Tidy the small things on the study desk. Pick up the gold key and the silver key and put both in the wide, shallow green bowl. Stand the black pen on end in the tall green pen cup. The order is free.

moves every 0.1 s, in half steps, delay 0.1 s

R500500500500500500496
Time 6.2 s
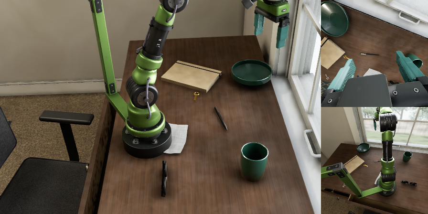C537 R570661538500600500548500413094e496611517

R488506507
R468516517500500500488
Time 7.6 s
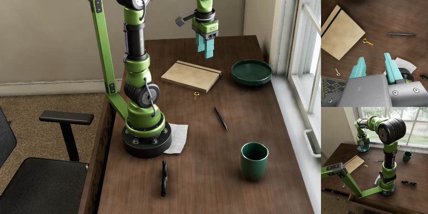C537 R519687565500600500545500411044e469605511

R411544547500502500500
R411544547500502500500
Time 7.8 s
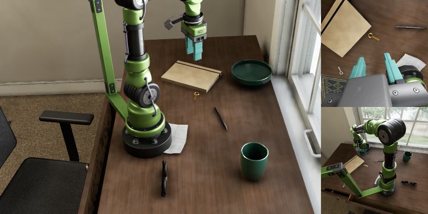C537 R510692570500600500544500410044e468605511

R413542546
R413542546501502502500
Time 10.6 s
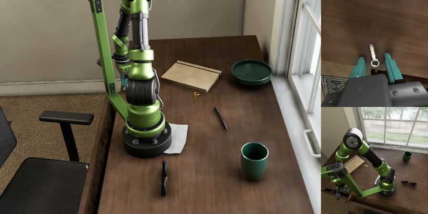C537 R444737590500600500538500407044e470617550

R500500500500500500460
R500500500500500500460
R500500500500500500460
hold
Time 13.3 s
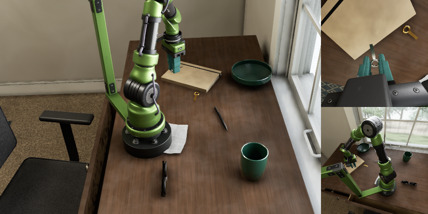C537 R496718590500600500553500415021e485611532

R608500501501488497500e551518503
R608500501501488497500
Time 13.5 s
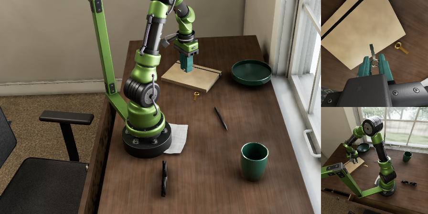C537 R508718591499600500557500418021e490613533

R608500501500488500500
R611500502500490500500
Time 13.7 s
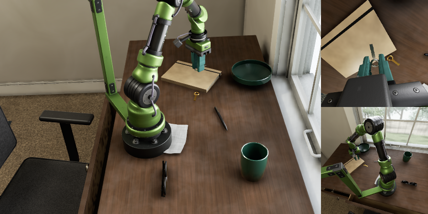C537 R520718591500600500561500420021e496615533

R609500503500490500500
R608500501499488498500
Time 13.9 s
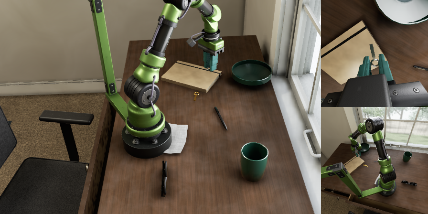C537 R532718591499600500564500423021e502618534

R608502501501488497500
R608506501502490499500
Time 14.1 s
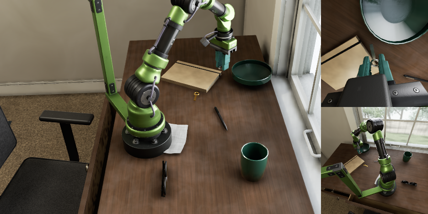C537 R544718591499600499567500426021e507622535

R600526502500492500500
R587548501500494500500
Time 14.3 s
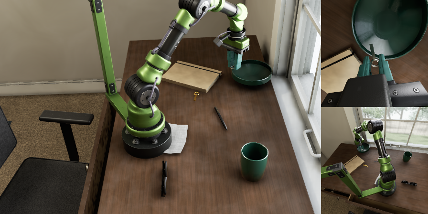C537 R556719591500600500570500428021e513626536

R555562501
R526564500
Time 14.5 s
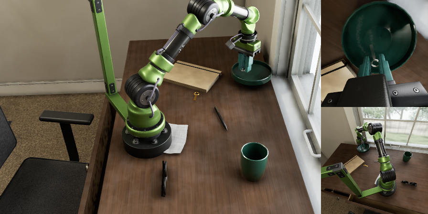C537 R565724591499600499572500430021e520633539

R507548501501500497500
R501528502501500497511
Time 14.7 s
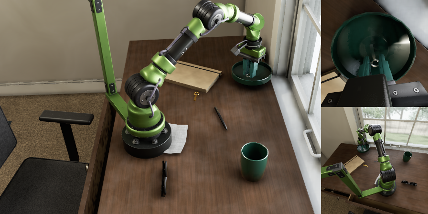C537 R569731591499600500572500430021e523638540

hold
hold
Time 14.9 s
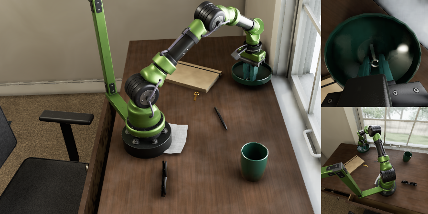C537 R569734591500600500572500430021e523639540

R500500500
hold
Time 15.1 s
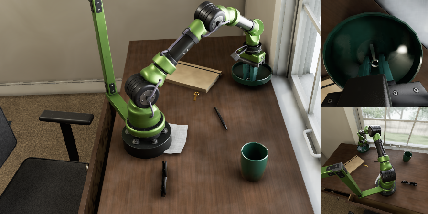C537 R569734591500600500572500430026e523639541

R500500500
hold
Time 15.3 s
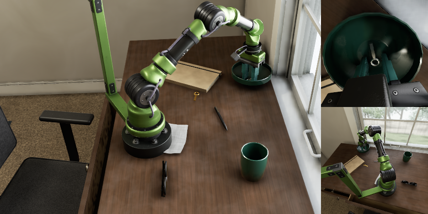C537 R569734591500600500572500430032e523639541

hold
R497474499
R490450496500498500503
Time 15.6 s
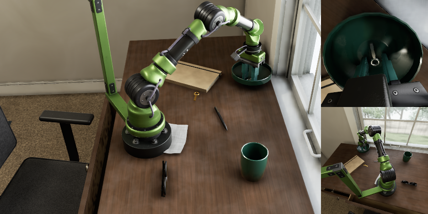C537 R569734591500600500572500430032e523639541

R468434489500492500500
R442432480500486500508
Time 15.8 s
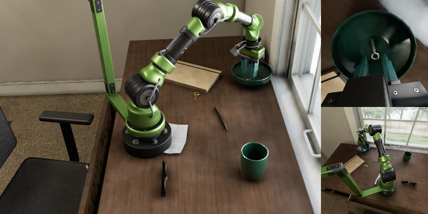C537 R567727591501600500573500431033e522636539

R419450471498484501500
R406476465499484503504
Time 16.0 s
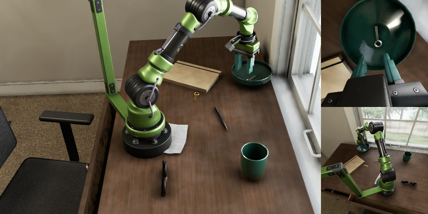C537 R560720588501600500577500436040e517629536

R399492464501484502500
R397498464500484500500
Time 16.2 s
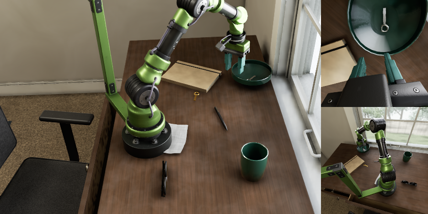C537 R549718584500600500580500440044e510622532

R398504462498484501500
R399512464499484503500
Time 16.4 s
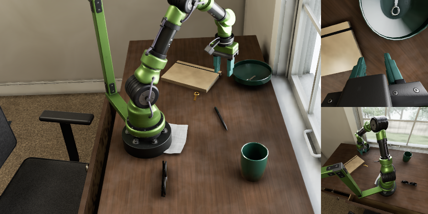C537 R538718580501600500584500445044e504617529

R404528466499484503500
R414542470500486500500
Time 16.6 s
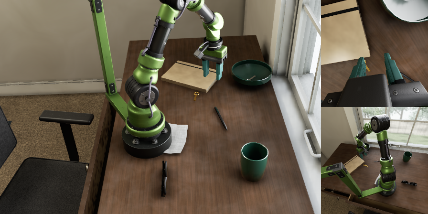C537 R527720576500600500587500450044e498613526

R436546476500490500500e496498500
R460540486
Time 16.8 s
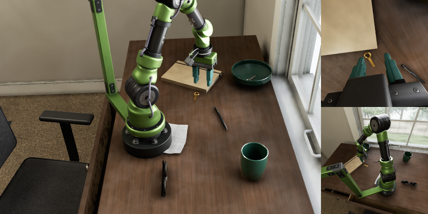C537 R519725573501600500589500455044e494612525

R480524493
R495508498
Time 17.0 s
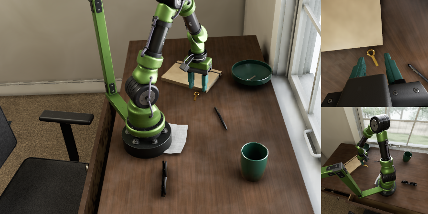C537 R515729572500600500590500456044e495612526

hold
hold
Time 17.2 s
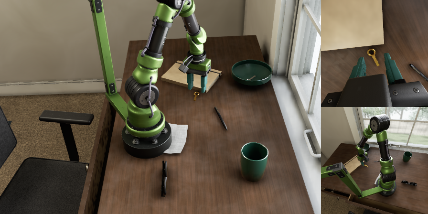C537 R515729572500600500590500456044e495612526

hold
hold
R497524503500496500500
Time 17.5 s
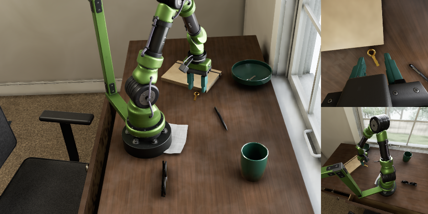C537 R515729572500600500590500456044e495612526

R494546507
R493540505
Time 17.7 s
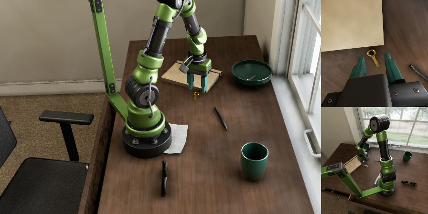C537 R515731572500600500590500457044e497613527

R499520503
hold
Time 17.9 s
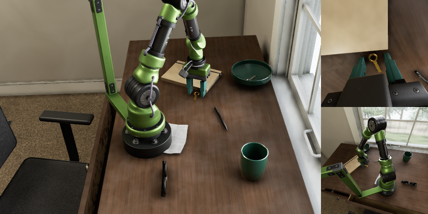C537 R514736573500600500590500457044e499615530

R500502500500498500500
hold
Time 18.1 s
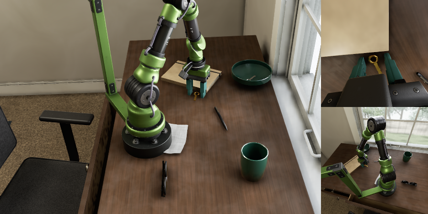C537 R514737573500600500590500457044e500616531

R500500500500500500460
R500500500500500500460
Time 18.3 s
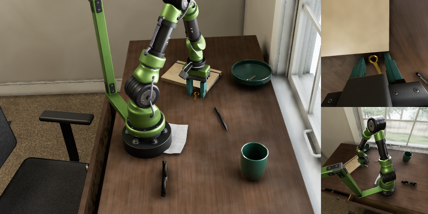C537 R514737573500600500591500458044e500616531

R500500500500500500460
hold
